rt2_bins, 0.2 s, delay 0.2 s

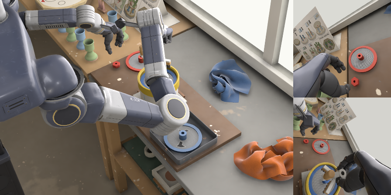R 521 69 251, 0 0 -100, 71 70 0, 15, tips 15 32 124, 23 62 125, 6 61 125, -10 43 56, -22 42 51. L 489 328 122, 0 0 -100, -91 -42 0, 38, tips 15 -20 125, 23 -73 125, 6 -73 125, -10 -40 66, -22 -39 59. Base. Camera -133 -1003 1253, 35 63 -70, 84 -54 -6

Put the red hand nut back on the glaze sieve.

0 128 128 128 128 128 128 254 128 128 128 128 128 128 128 128 128 128 128 128 128 128 128 128 129 116 128 128 128 154 128 128 128 128 128 128 128 128 128 128 128 128 128 128 128 128 128 128
